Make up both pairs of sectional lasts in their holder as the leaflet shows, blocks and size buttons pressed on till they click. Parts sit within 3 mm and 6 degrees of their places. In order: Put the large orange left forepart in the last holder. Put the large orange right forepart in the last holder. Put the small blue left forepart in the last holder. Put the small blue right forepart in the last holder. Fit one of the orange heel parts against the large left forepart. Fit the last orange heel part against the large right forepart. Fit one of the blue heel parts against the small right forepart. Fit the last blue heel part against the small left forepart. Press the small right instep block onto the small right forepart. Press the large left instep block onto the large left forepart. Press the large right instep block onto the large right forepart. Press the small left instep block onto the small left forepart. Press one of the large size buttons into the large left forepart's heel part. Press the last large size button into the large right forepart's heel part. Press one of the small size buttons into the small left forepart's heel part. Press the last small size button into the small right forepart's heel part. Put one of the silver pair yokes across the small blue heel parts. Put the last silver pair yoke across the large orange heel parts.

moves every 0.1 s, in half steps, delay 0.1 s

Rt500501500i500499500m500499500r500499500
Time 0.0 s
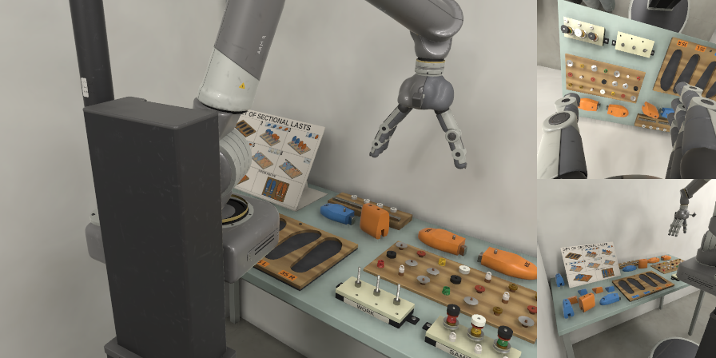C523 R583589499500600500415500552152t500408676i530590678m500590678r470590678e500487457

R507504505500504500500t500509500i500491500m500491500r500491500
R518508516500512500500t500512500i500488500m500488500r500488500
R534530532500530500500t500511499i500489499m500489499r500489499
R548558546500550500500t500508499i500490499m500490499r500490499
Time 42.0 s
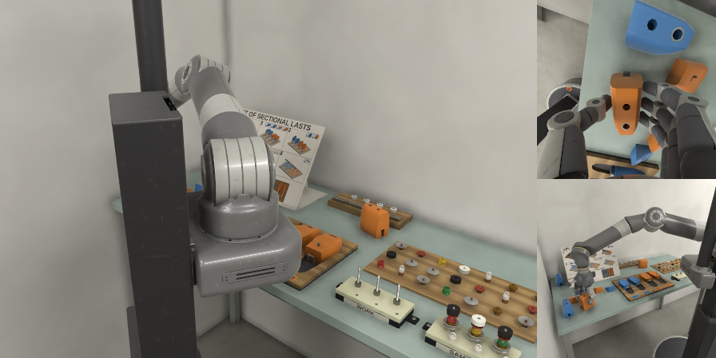C523 R412658614500600500546500589044t500465675i530534678m500533678r470530677e461553536

R551410455500524500500
R572422441500538500500
R583444426498548500500
R591464420498554500500
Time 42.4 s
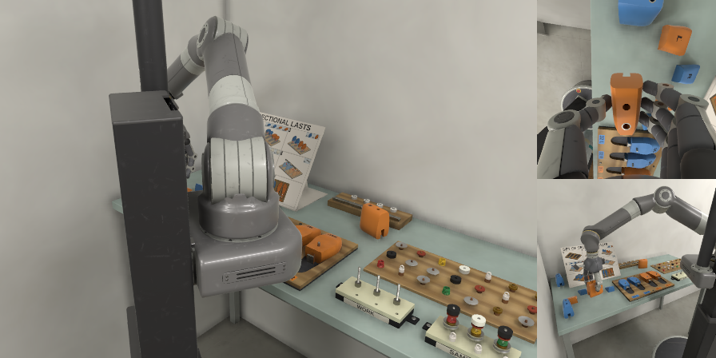C523 R427642602500600501568499573044t500465675i530534678m500533678r470530677e475528528

R593476420498556500500
R595484418498556500500
R593490418498556500500
R593494416498556500500
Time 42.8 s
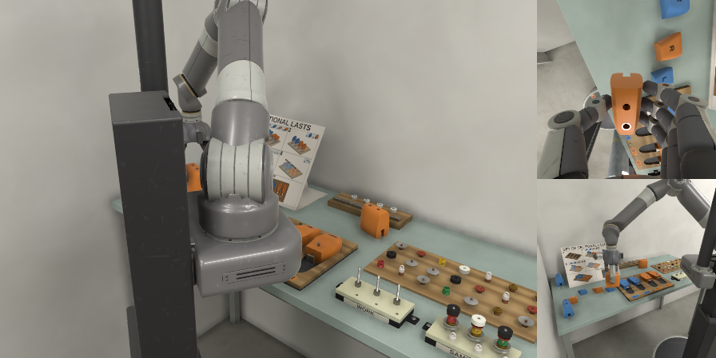C523 R447639584500600501593500538044t500465675i530534678m500533678r470530677e485510514

R595496416498556500500
R595498418498556500500
R593498420498556500500
R593500420498556500500
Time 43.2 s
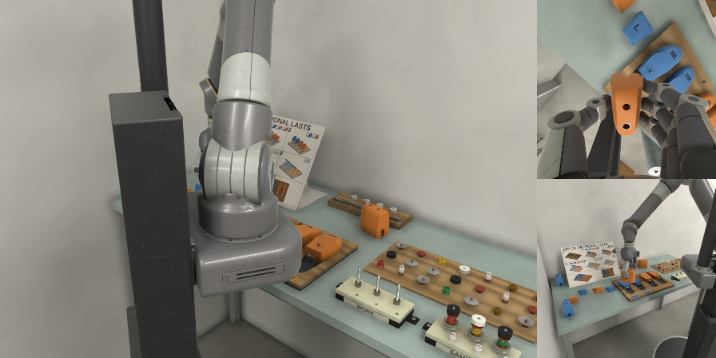C523 R468639566500600501600500495044t500465675i530534678m500533678r470530677e490499499

R595502418498556500500
R595504418498554500500
R593508418498554498500
R591514420498554498500
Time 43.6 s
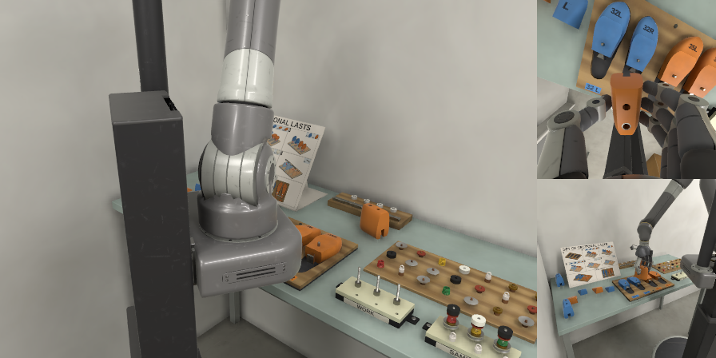C523 R490640547500600500588500453044t500465675i530534678m500533678r470530677e494493487

R586522425498550500500
R566532443498536500500
R542536463498518498500
R519530483498506498500
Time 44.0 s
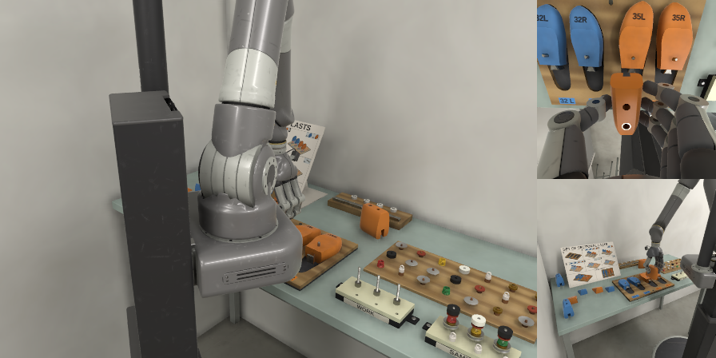C523 R504647534500600500572500430044t500465675i530534678m500533678r470530677e498492486

R505518497
R500506498
hold
hold
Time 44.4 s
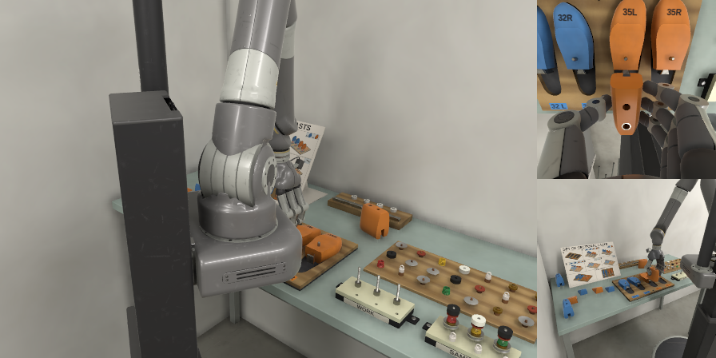C523 R505650534500600499571499430044t500465675i530534678m500533678r470530677e498494488

R500498500
hold
hold
R498516502e513510515
R498534502502502500500e516520532
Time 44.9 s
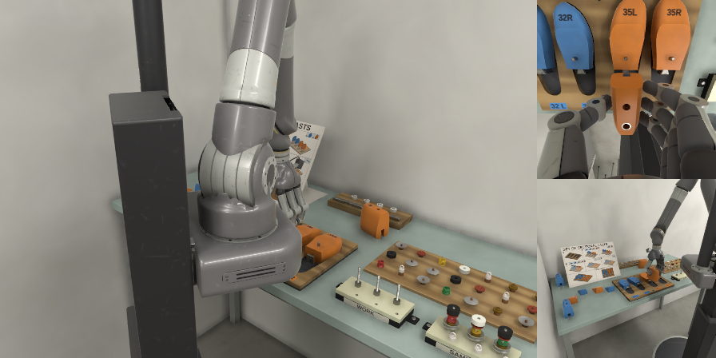C523 R505651534501600499571499430044t500465675i530534678m500533678r470530677e500494489

R501536504e510520532
R501526504500500500500e505518527
R502528500e505518527
R502534498t500509498i500494499m500494499r500497499e504522531
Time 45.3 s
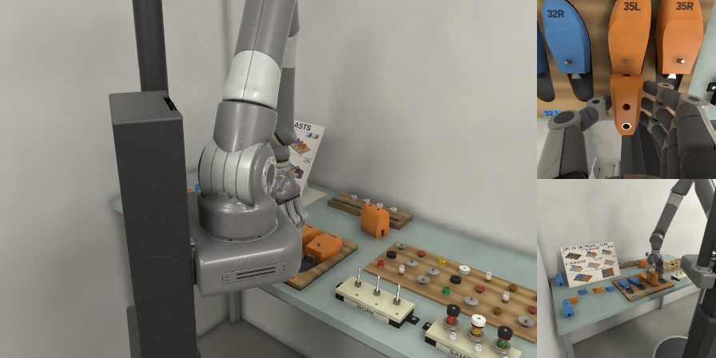C523 R505659534500600500571499430044t500465675i530534678m500533678r470530677e502499497

R502528500t500503500i500498500m500498500r500499500e504518523
R500514500t500501500i500499500m500499500r500499500e502510513
Rt500501500i500499500m500499500r500499500e499502506
R498502500i500499500m500499500r500499500
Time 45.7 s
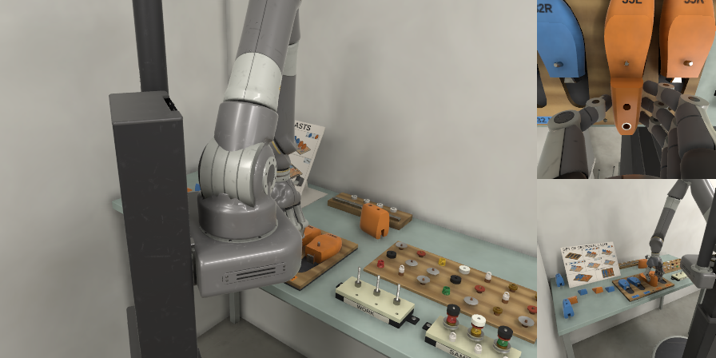C523 R505663534500600500571500429046t500464676i530535678m500534678r470531678e502501500

hold
hold
R500500500t500497499i500503499m500503499r500504499
R500494500t500496499m500504499
R500468500t500496499i500503499r500504499
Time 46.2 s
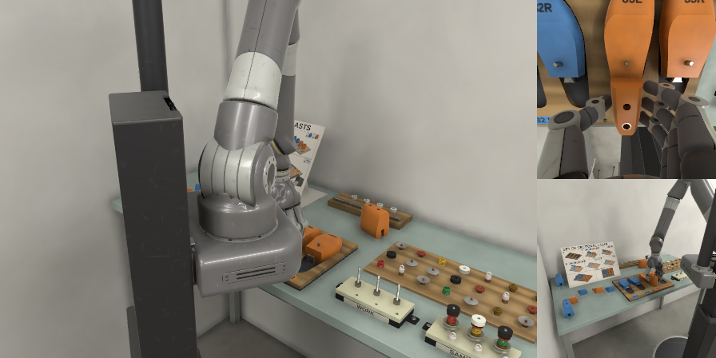C523 R505663534501600500571499430049t500463675i530537678m500535678r470533677e502501500

R506440501500498500500t500496500i500504500m500504500r500506500
R524422511500490500500t500496501m500504501r500506501
R549420522500478502500
R578448537500460502500
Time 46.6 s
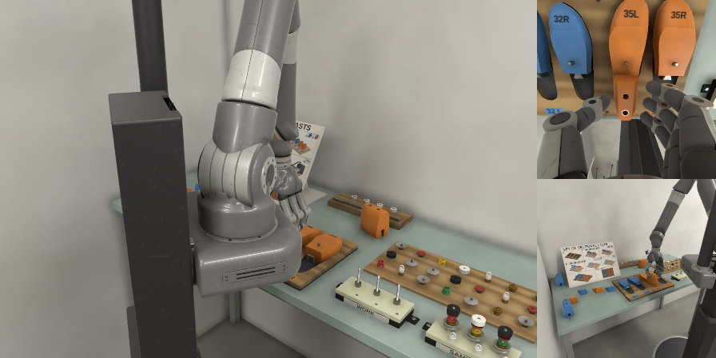C523 R509649536501600500575500434058t500458675i530541678m500540678r470539677e503494486

R602484550500446500500
R614500554498440500500t500499500
R616502553498438500500
R614500552500438500500
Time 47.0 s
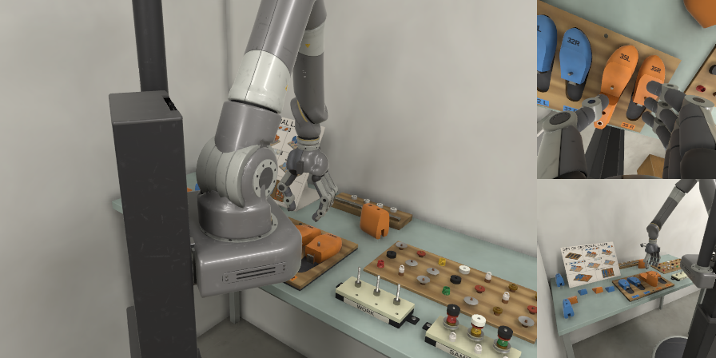C523 R531645547500600499595500470060t500457676i530541678m500541678r470540678e517499489

R612500552502438500500
R612500552502438500500
R612500552500438500500
R612502552500438498500
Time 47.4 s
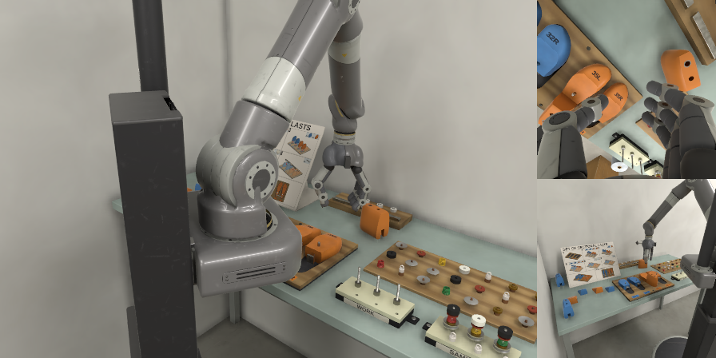C523 R557645559499600499599501517061t500457676i530541678m500541678r470540678e534510492

R606506551502440498500
R584512540502456498500e553558510
R558518527502472498500
R530518514500486498500
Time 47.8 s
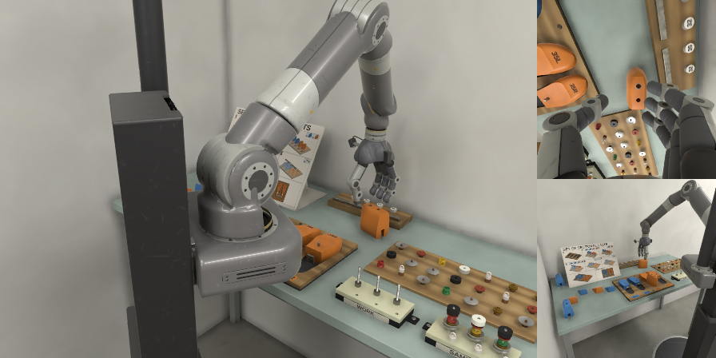C523 R578647569499600500585501553061t500457676i530541678m500541678r470540678e545523495

R507516503
R500510500
hold
R498498500502500500500
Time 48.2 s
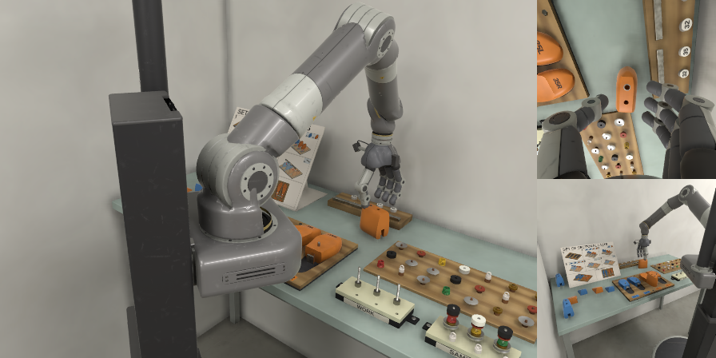C523 R580650570500600499583500556061t500457676i530541678m500541678r470540678e546525496

hold
R500500500
hold
hold
hold
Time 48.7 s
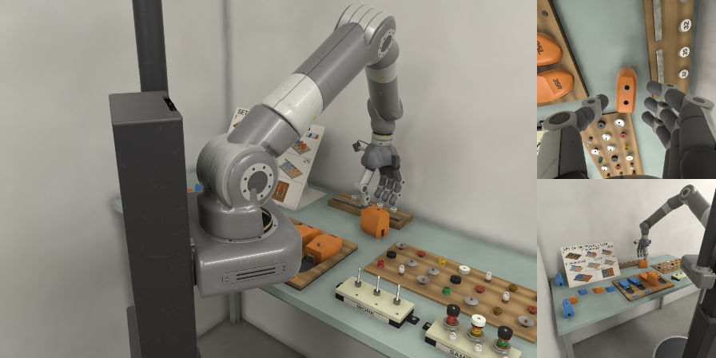C523 R580650570500600500583500556061t500457676i530541678m500541678r470540678e546525496

R500524498
R502550498
R502558498
R500552500t500504500i500496500m500496500r500496500
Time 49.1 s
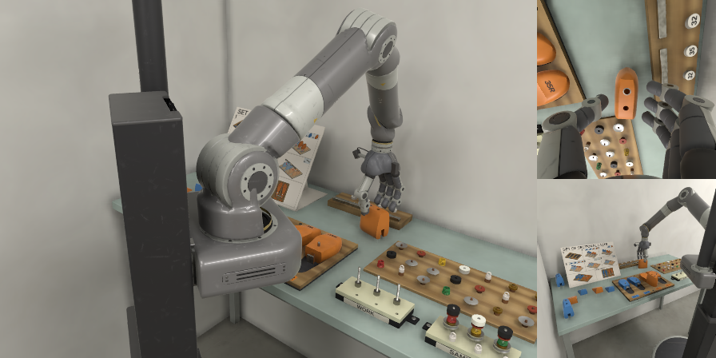C523 R581659570500600500583500556061t500457676i530541678m500541678r470540678e548529498

R498538500t500505500m500495500
R500522500t500505500i500495500m500495500r500496500
R500510498t500501500i500501500m500499500r500501500
Rt500504499i500498500m500498499r500498500
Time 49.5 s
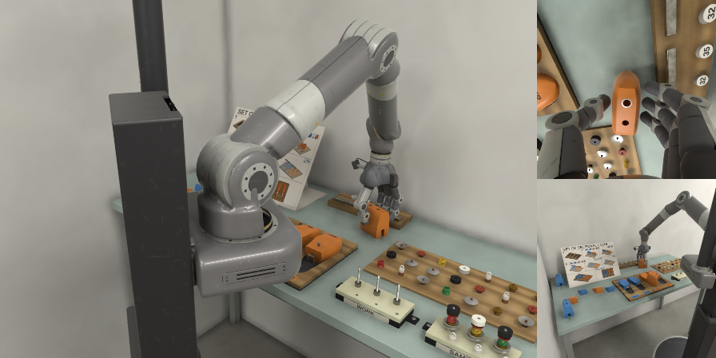C523 R580665570500600500583500556052t500461676i530537678m500537678r470537678e549533500

Rt500509498i500496500m500495499r500495500
hold
Rt500510498i500495499m500495499r500494499
Rt500511498i500495499m500495499r500493499
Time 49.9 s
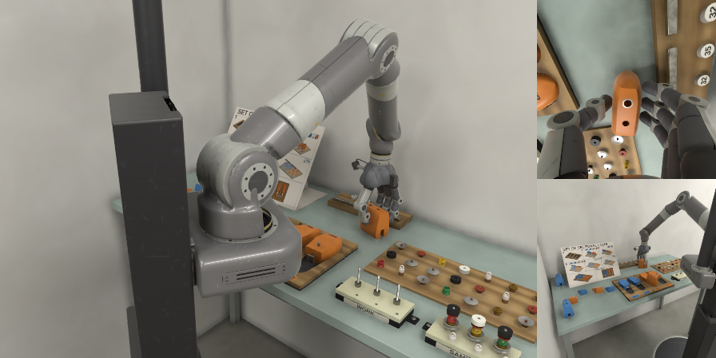C523 R580665569500600500583500556045t500465675i530532677m500534678r470536678e549533500

Rt500512497i500494499m500492499r500491498
Rt500512497r500490498
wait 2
R500472500
R496440497
R483412484500490500500
